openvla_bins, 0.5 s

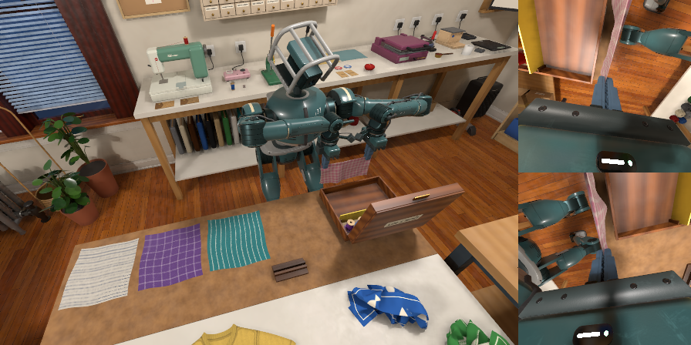R 278 -32 1024, 6 72 69, 24 66 -71, 2. L 466 -70 1042, 7 72 69, -23 -66 71, 2. Base. Camera 864, -6 -72 -69

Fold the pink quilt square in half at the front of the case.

151 144 137 128 128 128 0 151 144 138 129 129 127 13 128 128 128
